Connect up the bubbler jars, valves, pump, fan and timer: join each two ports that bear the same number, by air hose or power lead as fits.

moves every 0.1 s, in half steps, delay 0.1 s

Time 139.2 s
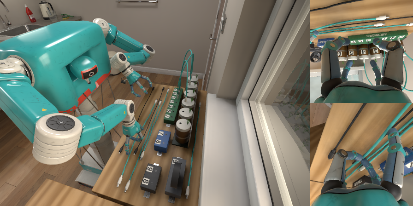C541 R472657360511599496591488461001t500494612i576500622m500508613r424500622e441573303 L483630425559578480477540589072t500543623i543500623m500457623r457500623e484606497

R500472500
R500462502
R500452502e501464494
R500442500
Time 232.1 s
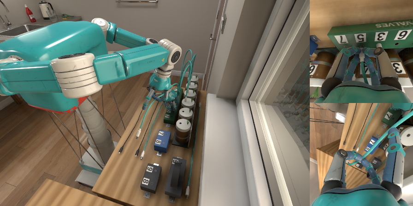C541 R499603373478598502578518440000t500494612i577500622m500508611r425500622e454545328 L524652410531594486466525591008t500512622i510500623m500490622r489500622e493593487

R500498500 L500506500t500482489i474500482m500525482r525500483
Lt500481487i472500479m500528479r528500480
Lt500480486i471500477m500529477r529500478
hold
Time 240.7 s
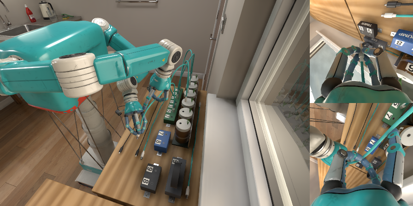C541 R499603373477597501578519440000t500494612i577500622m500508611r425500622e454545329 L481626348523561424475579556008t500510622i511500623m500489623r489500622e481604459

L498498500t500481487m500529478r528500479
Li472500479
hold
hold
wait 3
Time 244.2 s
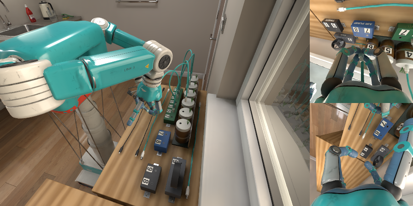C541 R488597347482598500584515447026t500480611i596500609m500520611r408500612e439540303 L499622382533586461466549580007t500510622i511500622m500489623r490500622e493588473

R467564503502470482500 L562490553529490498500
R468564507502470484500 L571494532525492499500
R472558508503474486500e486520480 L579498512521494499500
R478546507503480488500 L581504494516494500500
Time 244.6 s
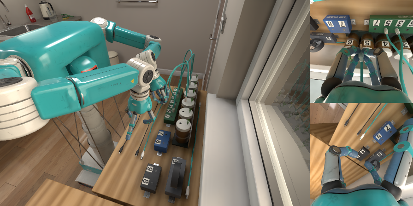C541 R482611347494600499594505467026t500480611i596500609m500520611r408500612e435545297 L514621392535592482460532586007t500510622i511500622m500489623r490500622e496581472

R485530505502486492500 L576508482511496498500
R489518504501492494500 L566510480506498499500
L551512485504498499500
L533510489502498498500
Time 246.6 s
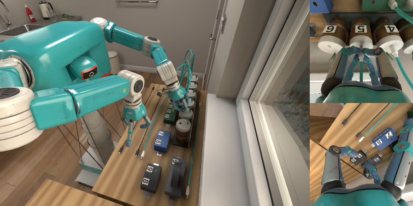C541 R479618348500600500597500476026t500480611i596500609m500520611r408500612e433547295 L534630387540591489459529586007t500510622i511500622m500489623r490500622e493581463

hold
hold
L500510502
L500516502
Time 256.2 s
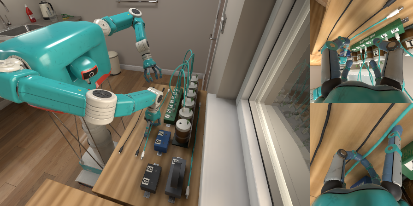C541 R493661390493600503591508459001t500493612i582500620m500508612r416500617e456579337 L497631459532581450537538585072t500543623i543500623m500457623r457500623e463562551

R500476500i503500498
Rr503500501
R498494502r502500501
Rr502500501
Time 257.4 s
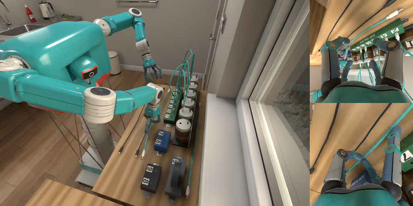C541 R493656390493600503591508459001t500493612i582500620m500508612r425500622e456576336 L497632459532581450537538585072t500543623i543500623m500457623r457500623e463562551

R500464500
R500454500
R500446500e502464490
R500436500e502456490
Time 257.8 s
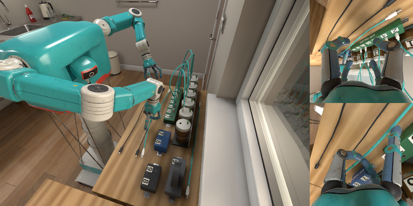C541 R493647390493600503591508459001t500493612i582500620m500508612r425500622e456570334 L497631459532581450537538585072t500543623i543500623m500457623r457500623e463562551

R500426500
R500416500
R502408498
R500402500
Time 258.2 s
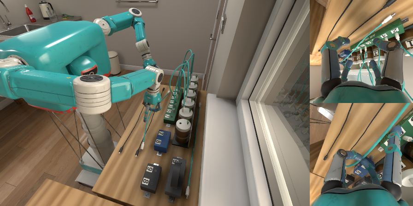C541 R493630390493600503591507459001t500493612i582500619m500508612r425500622e456560331 L497632459532581450537538585072t500543623i543500623m500457623r457500623e463562551

R500396502e497438497
R500396508500500498500
R499398514
R500400520500502498500
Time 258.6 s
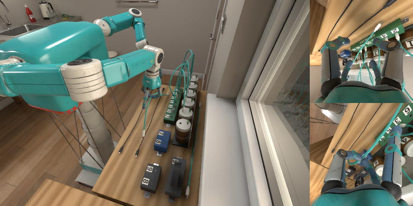C541 R493609391494600503591506459001t500493612i582500619m500508612r425500622e455548331 L497631459532581450537538585072t500543623i543500623m500457623r457500623e463562551

R501402525500504498500
R499404531501504496500
R500408537501506496500e493450529
R499414541501506494500e494450536
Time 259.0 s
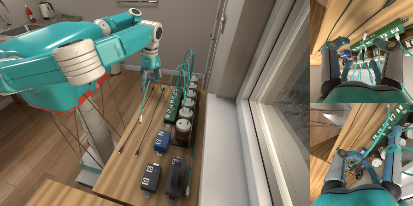C541 R494588398497600504589504456001t500493612i582500619m500508612r425500622e454537336 L497631459532581450537538585072t500543623i543500623m500457623r457500623e463562551

R499420543501506494500e494458538
R499428543501506494500e493464539 L498498500
R499436543501506494500
R497446540501506494500
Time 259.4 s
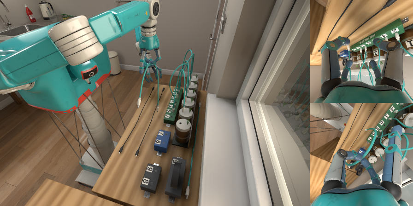C541 R494573407502600505588501452001t500493612i582500619m500508612r425500622e453529345 L497632459532581450537538585072t500543623i543500623m500457623r457500623e464562551

R498454536501504496500
R500462529501504496500
R499470522
R498476516501502496500
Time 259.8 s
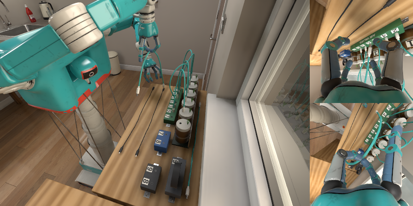C541 R494565413505600505586499449001t500493612i583500619m500508612r425500622e452525352 L497631459532581450537538585072t500543623i543500623m500457623r457500623e464562551

R497484512
R499490506
hold
hold
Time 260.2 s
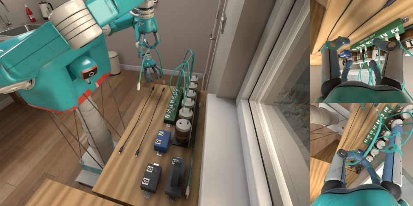C541 R494563415506600506586498449001t500493612i583500619m500508612r425500622e451524353 L497631459532581450537538585072t500543623i543500623m500457623r457500623e464562551

hold
hold
hold
hold
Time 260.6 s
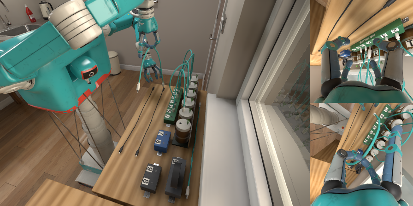C541 R494563415506600506586498449001t500493612i583500619m500508612r425500622e451524353 L497631459532581450537538585072t500543623i543500623m500457623r457500623e464562551

hold
hold
hold
hold
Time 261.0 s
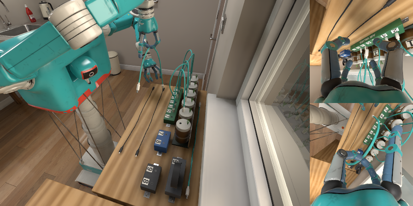C541 R494563415506600506586498449001t500493612i583500619m500508612r425500622e451524353 L497631459532581450537538585072t500543623i543500623m500457623r457500623e464562551

hold
hold
hold
hold
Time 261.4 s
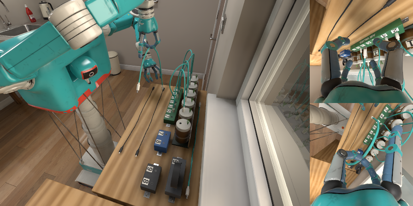C541 R494563415506600506586498449001t500493612i583500619m500508612r425500622e451524353 L497631459532581450537538585072t500543623i543500623m500457623r457500623e464562551

hold
hold
hold
hold
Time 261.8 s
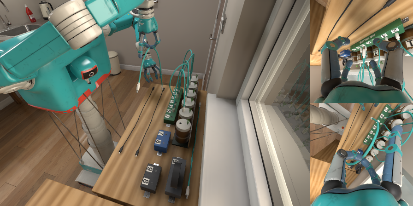C541 R494563415506600506586498449001t500493612i583500619m500508612r425500622e451524353 L497631459532581450537538585072t500543623i543500623m500457623r457500623e464562551

hold
hold
hold
hold
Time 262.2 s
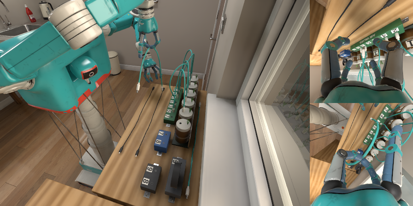C541 R494563415506600506586498449001t500493612i583500619m500508612r425500622e451524353 L497631459532581450537538585072t500543623i543500623m500457623r457500623e464562551

hold
hold
hold
hold
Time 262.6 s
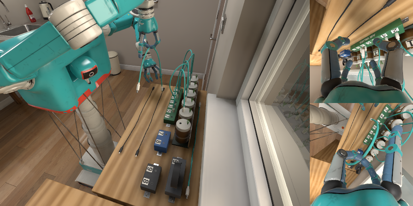C541 R494563415506600506586498449001t500493612i583500619m500508612r425500622e451524353 L497631459532581450537538585072t500543623i543500623m500457623r457500623e464562551

L505500495t500492500i492500500m500508500r508500500
L511506486t500488500i488500500m500512500r512500500
L518510475498500498500t500488500i488500500m500512500r512500500
L524514468t500497500i497500500m500503500r503500500
L527514463t500493498i489500497m500511497r511500497
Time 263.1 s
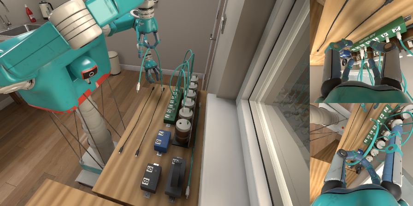C541 R494563415506600506586498449001t500493612i583500619m500508612r425500622e451524353 L500633455532580449538538584050t500531623i532500623m500468623r468500623e468568547

L525512461t500497500i496500500m500504500r504500500
L524510458t500495499i492500498m500508498r508500498
L521508462t500487496i482500493m500518493r518500493
L515504471500500498500t500498499i496500499m500503499r504500499
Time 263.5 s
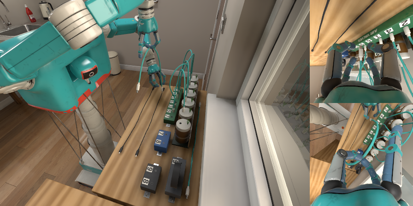C541 R494563415506600506586498449001t500493612i583500619m500508612r425500622e451524353 L506637446532580449538538584038t500526622i525500622m500475622r475500622e475575540

L508502481t500492497i489500496m500511496r511500496
L504500491t500506503i510500504m500490504r490500504
hold
hold
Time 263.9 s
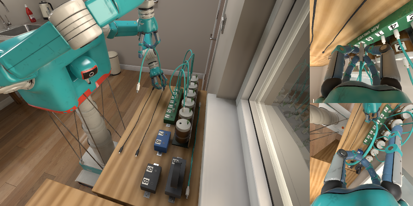C541 R494563415506600506586498449001t500493612i583500619m500508612r425500622e451524353 L508638443533580449538538584029t500522621i520500621m500480621r480500621e477577538

hold
L499498496t500496501i497500501m500503501r503500501
L502498492t500495500
L504498493t500494500i495500500m500505500r505500500
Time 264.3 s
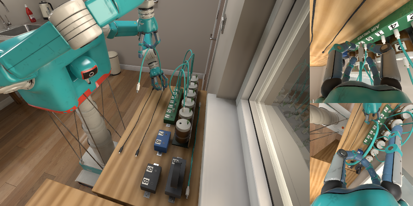C541 R494563415506600506586498449001t500493612i583500619m500508612r425500622e451524353 L508638442533580449538538584036t500524624i525500623m500475623r475500623e477577537

L501498496t500494500i494500500m500506500r506500500
L498498498t500495500i494500500m500506500r506500500
Lt500494500i494500500m500505500r506500500
Lt500494500i494500500m500506500r506500500
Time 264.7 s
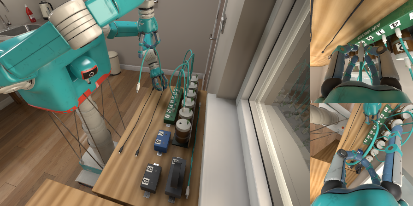C541 R494563415506600506586498449001t500493612i583500619m500508612r425500622e451524353 L508638441533580449538538584022t500517623i518500624m500481623r482500624e477577537

Lt500494500i494500500m500506500r506500500
Lt500494500i494500500m500506500r506500500
Lt500498499i494500499m500506499r506500499
Lt500495497i493500496m500507496r507500496
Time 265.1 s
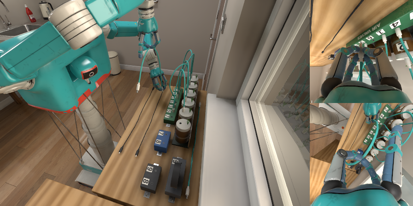C541 R494563415506600506586498449001t500493612i583500619m500508612r425500622e451524353 L508638441533580449538538584013t500512624i514500624m500486624r487500624e478577537

Lt500487492i481500489m500519489r518500489
Lt500480487i472500480m500528480r527500480
Lt500478485i470500477m500531477r529500478
hold
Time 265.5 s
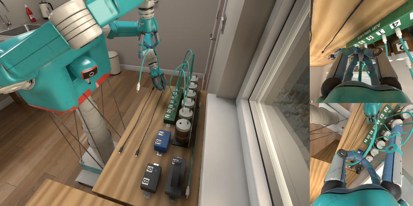C541 R494563415506600506586498449001t500493612i583500619m500508612r425500622e451524353 L508638441533580449538538584008t500509622i511500623m500488623r490500622e478577537

L500498500t500480486r528500479
R500502498500502500500 L502496498500496502500
R503510495 L505494497502494502500
R508520490500502502500 L510490494503488505500
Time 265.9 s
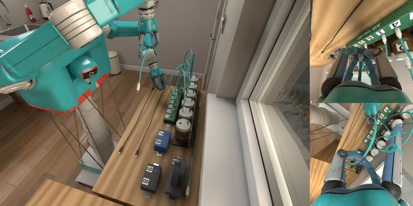C541 R494564415506600506585498448001t500493612i583500619m500508612r425500622e452525353 L509638441533580450536538585007t500509622i511500623m500488623r490500622e478578536

R511528486500504502500 L516488493503482507500
R515540481499506504500 L521488490502476509500
R517550477497508503500 L523488487504472511500
R522556474497508503500e509526488 L528488484506468512500
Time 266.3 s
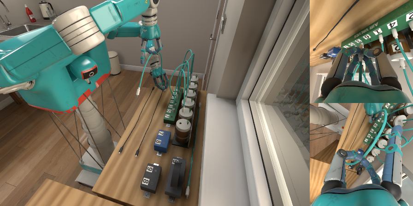C541 R497572411504600505584500445001t500493612i583500619m500508612r425500622e454530350 L513636439535583457521538590007t500509622i511500623m500488623r490500622e482579531

R523558472497508503500 L531492482506466512500
R523558470499510504500 L531496482506466512500
R523560472499508504500 L533500483505466513500
R522556474498508502500 L532504485506468512500
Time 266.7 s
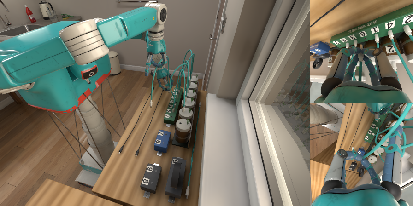C541 R502585405501600503580501440001t500494612i583500619m500508612r425500622e456537348 L520635436536588469495535593007t500509622i511500623m500488623r490500622e487581521

R522552476498508502500 L530508486506470512500
R517544479498506502500 L525516487504474509500
R512536484498504502500 L523520487503480507500
R508524490498504502500 L519526490503486505500
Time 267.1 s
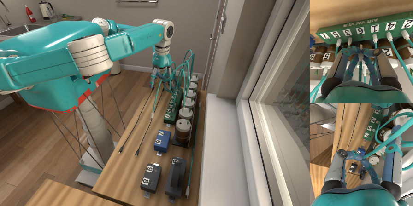C541 R507596400499600502577502436001t500494612i583500619m500508612r425500622e457543347 L527639433534592479472531591007t500509622i511500623m500488623r490500622e490584513

R505514495 L516528493502492502500
R500504498 L509526496500496500500
L505524497500498500500e502506492
R498496500 L502516498e501504494
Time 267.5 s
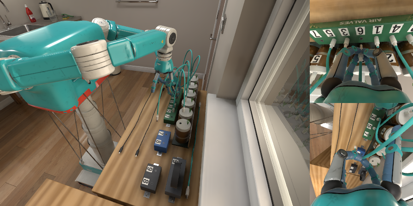C541 R508599398499600501576502435001t500494612i583500619m500508612r425500622e458545347 L530645432534592482466530589007t500509622i511500623m500488623r490500622e491587509

L504508499
hold
hold
hold
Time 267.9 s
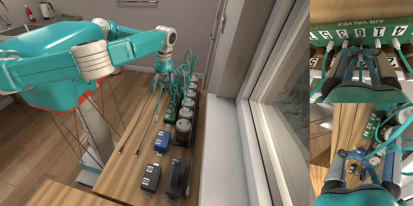C541 R508599398499600501576502435001t500494612i583500619m500508612r425500622e458545347 L531647431534592482466529589007t500509622i511500623m500488623r490500622e491587509

hold
hold
hold
hold
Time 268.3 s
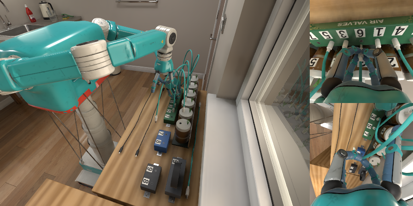C541 R508599398499600501576502435001t500494612i583500619m500508612r425500622e458545347 L531647431534592482466529589007t500509622i511500623m500488623r490500622e491587509

hold
hold
L498502500
L498508500
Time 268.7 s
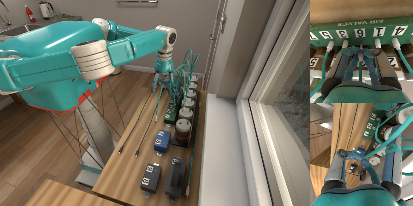C541 R508599398499600501576502435001t500494612i583500619m500508612r425500622e458545347 L531648431534592482466530589007t500509622i511500623m500488623r490500622e491587509

L498512500
L498514502
L498514502
L498512500
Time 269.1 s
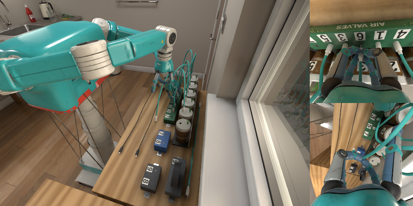C541 R508599398499600501576502435001t500494612i583500619m500508612r425500622e458545347 L531651431534592482466529589007t500509622i511500623m500488623r490500622e490589508

L498508500
L498506500
hold
L498504502
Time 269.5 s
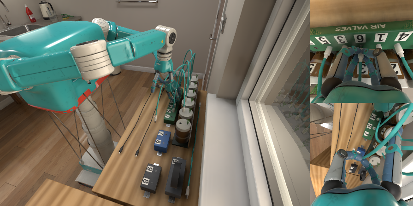C541 R508599398499600501576502435001t500494612i583500619m500508612r425500622e458545347 L531652431534592482466530589007t500509622i511500623m500488623r490500622e490590508

hold
hold
hold
L498510500
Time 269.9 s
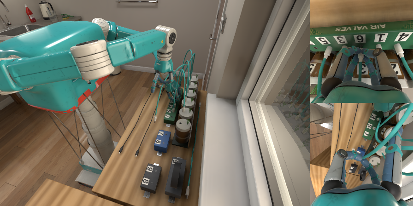C541 R508599398499600501576502435001t500494612i583500619m500508612r425500622e458545347 L531652431534592482467530589007t500509622i511500623m500488623r490500622e490590508

L498518500
L498524500
L498532502
L500536502
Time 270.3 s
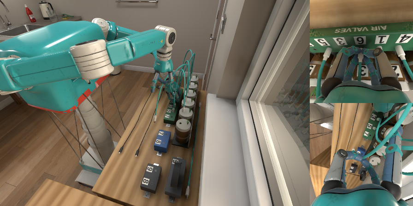C541 R508599398499600501576501435001t500494612i583500619m500508612r425500622e458545347 L530655431534592482467530589007t500509622i510500622m500488623r490500622e490591508

L500530500
L500522500
L500512500
L500502500
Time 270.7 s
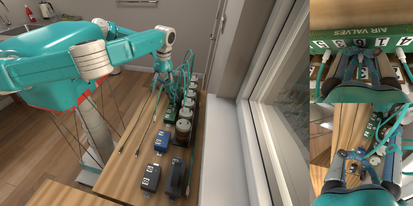C541 R508599398499600501576501435001t500494612i583500619m500508612r425500622e458545347 L530655431534592482467530589007t500508622i510500622m500488623r490500622e490592508

L500494500
L500494500
hold
hold
hold
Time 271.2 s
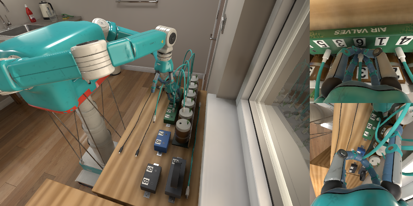C541 R508599398499600501576502435001t500494612i583500619m500508612r425500622e458545347 L530655431533593482466529589007t500509622i510500622m500488623r490500622e490591508

Lt500481487i472500479m500529478
Lt500492494i484500489m500517488r515500489
Lt500516501i511500499m500491499r489500500
Lt500531502i530500501m500471501r470500502
Lt500531502i533500501m500467501r466500502
Lt500524501i525500501m500475501r474500501
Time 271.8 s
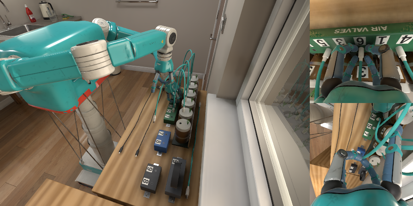C541 R508599398499600501576502435001t500494612i583500619m500508612r425500622e458545347 L531653431534592482467530589049t500530623i532500623m500467624r468500624e490591508

Lt500519499i511500499m500489499r488500499
Lt500517500i505500500m500497500
Lt500515500i503500500r499500500
Lt500513501r501500500
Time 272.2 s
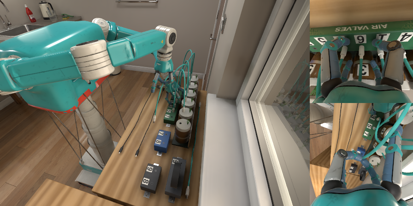C541 R508599398499600501576502435001t500494612i583500619m500508612r425500622e458545347 L531653431534592482467530589073t500542621i544500623m500456623r456500623e490591507

Lt500512501i500500501r501500500
Li499500500
hold
L494510507t500510501
L492506508
L485500511t500510502
L478492514498500502500
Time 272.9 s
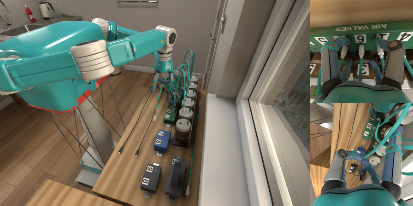C541 R508599398499600501576502435001t500494612i583500619m500508612r425500622e458545347 L530652431534592483467529590076t500546622i543500623m500456624r457500623e490590508

L469482518494502501500t500506501
L461472520490502500500t500501500
L450464513488502499500t500493500
L442462501486504499500t500491499
